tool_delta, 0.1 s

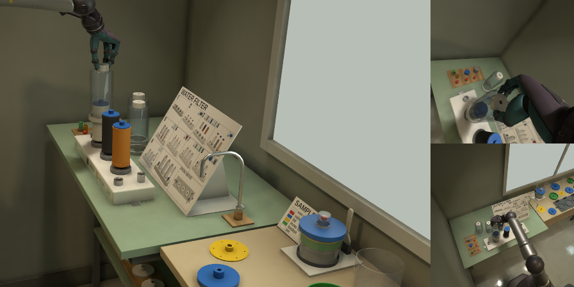R -339 413 1759, -1 100 0, 47 0 88, 34, tips 15 21 124, 24 70 125, 6 70 126, -10 43 56, -22 42 51. Base. Camera 744, 3 35 94, 100 -8 0

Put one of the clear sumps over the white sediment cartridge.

R500499544500500500485t502523494i498489497m500488496r500500500l500500500 B500500500
